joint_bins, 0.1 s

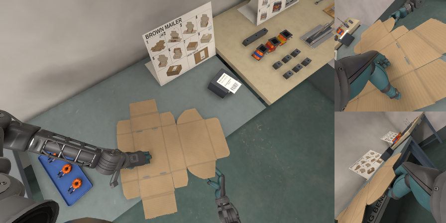R joints -14 25 -33 63 -2 48 98, 316 -132 768, 22 96 -14, 97 -22 1, 13, tips 15 33 124, 21 61 125, 4 61 125, -12 61 121. L joints 21 63 -92 123 -1 -40 47, 197 178 805, -11 13 -99, -66 73 17, 88, tips 15 6 124, 21 -99 125, 4 -97 125, -13 -100 122. Torso joints 501. Base. Head 26 69. Camera 211 25 1639, 33 16 -93, 44 -90 0

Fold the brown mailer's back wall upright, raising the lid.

119 135 131 150 130 116 127 35 128 128 128 128 128 128 128 128 128 128 128 128 128 128 128 128 128 128 128 244 128 128 128 128 128 128 128 127 128 128 128 128 128 128 128 128 128 128
